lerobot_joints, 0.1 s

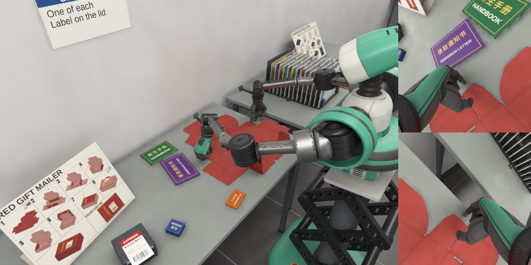R joints 80 28 -86 61 68 -85 115, 603 -188 25, -8 41 -91, 16 -89 -42, 26, tips 15 18 124, 15 74 125, 6 43 74, -10 40 66, -21 40 59. L joints 77 32 -81 63 64 -85 112, 602 222 25, -7 -41 -91, -16 -90 41, 25, tips 15 -19 124, 15 -73 125, 6 -43 75, -10 -40 67, -21 -39 60. Torso joints 252. Base. Camera -134 970 930, 58 -56 -59, -72 -69 -6
{"right_j1.pos": 79.7, "right_j2.pos": 27.8, "right_j3.pos": -86.1, "right_j4.pos": 60.7, "right_j5.pos": 68.0, "right_j6.pos": -84.5, "right_j7.pos": 114.8, "right_grip.pos": 27, "right_thumb_x.pos": 15.3, "right_thumb_y.pos": 18.3, "right_thumb_z.pos": 124.4, "right_index_x.pos": 15.0, "right_index_y.pos": 74.3, "right_index_z.pos": 124.9, "right_middle_x.pos": 6.2, "right_middle_y.pos": 43.5, "right_middle_z.pos": 74.1, "right_ring_x.pos": -9.9, "right_ring_y.pos": 40.4, "right_ring_z.pos": 65.8, "right_little_x.pos": -21.0, "right_little_y.pos": 39.5, "right_little_z.pos": 59.5, "left_j1.pos": 76.9, "left_j2.pos": 31.8, "left_j3.pos": -81.3, "left_j4.pos": 62.6, "left_j5.pos": 64.0, "left_j6.pos": -85.2, "left_j7.pos": 112.3, "left_grip.pos": 26, "left_thumb_x.pos": 15.4, "left_thumb_y.pos": -18.8, "left_thumb_z.pos": 124.1, "left_index_x.pos": 14.9, "left_index_y.pos": -73.3, "left_index_z.pos": 125.1, "left_middle_x.pos": 6.1, "left_middle_y.pos": -43.5, "left_middle_z.pos": 74.7, "left_ring_x.pos": -9.8, "left_ring_y.pos": -40.3, "left_ring_z.pos": 66.6, "left_little_x.pos": -21.2, "left_little_y.pos": -39.3, "left_little_z.pos": 59.6, "t1.pos": 251.8, "forward.pos": 0.0, "left.pos": 0.0, "turn_left.pos": 0.0}

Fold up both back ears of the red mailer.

{"right_j1.pos": 79.6, "right_j2.pos": 27.5, "right_j3.pos": -86.1, "right_j4.pos": 60.1, "right_j5.pos": 68.1, "right_j6.pos": -84.3, "right_j7.pos": 114.5, "right_grip.pos": 27, "right_thumb_x.pos": 15.3, "right_thumb_y.pos": 18.2, "right_thumb_z.pos": 124.4, "right_index_x.pos": 15.1, "right_index_y.pos": 76.4, "right_index_z.pos": 125.9, "right_middle_x.pos": 6.1, "right_middle_y.pos": 43.5, "right_middle_z.pos": 74.3, "right_ring_x.pos": -10.0, "right_ring_y.pos": 40.5, "right_ring_z.pos": 65.2, "right_little_x.pos": -21.5, "right_little_y.pos": 39.6, "right_little_z.pos": 59.1, "left_j1.pos": 76.7, "left_j2.pos": 31.4, "left_j3.pos": -81.3, "left_j4.pos": 62.0, "left_j5.pos": 64.1, "left_j6.pos": -84.9, "left_j7.pos": 111.9, "left_grip.pos": 27, "left_thumb_x.pos": 15.4, "left_thumb_y.pos": -18.7, "left_thumb_z.pos": 124.2, "left_index_x.pos": 15.0, "left_index_y.pos": -76.8, "left_index_z.pos": 125.1, "left_middle_x.pos": 6.5, "left_middle_y.pos": -43.6, "left_middle_z.pos": 74.6, "left_ring_x.pos": -10.3, "left_ring_y.pos": -40.3, "left_ring_z.pos": 66.4, "left_little_x.pos": -20.5, "left_little_y.pos": -38.8, "left_little_z.pos": 59.6, "t1.pos": 251.5, "forward.pos": 0.0, "left.pos": 0.0, "turn_left.pos": 0.0}
